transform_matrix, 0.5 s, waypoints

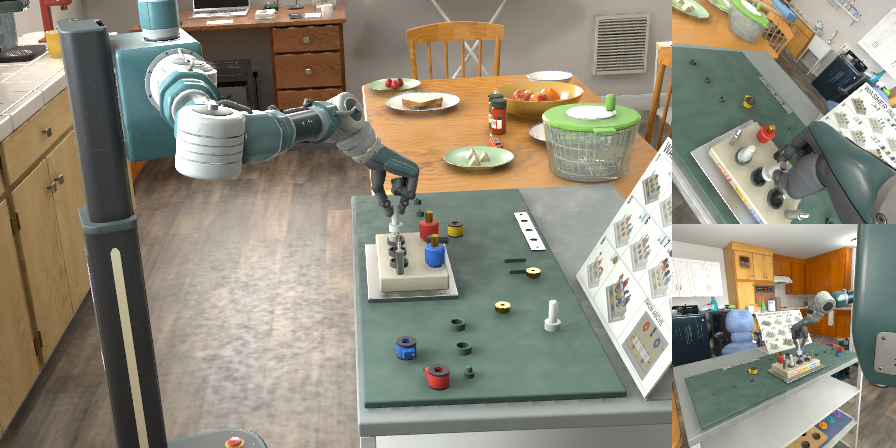R 396 -306 943, 3 2 -100, 100 0 3, 1, tips 15 34 124, 16 56 125, 7 45 63, -10 42 56, -22 42 51. Base. Camera -216 -1800 1548, 29 88 -36, 94 -33 -5
matrix: -0.002 1.000 0.030 0.396 1.000 0.001 0.017 -0.306 0.017 0.030 -0.999 0.943; gripper: 0.001; thumb: 0.015 0.034 0.124; index: 0.016 0.056 0.125; middle: 0.007 0.045 0.063; ring: -0.010 0.042 0.056; little: -0.022 0.042 0.051
base: 0.000 0.000 0.000

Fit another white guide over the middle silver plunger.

matrix: -0.001 1.000 0.029 0.397 1.000 0.001 0.023 -0.306 0.023 0.029 -0.999 0.929; gripper: 0.000; thumb: 0.017 0.051 0.118; index: 0.019 0.040 0.119; ring: -0.011 0.042 0.056; little: -0.021 0.041 0.052
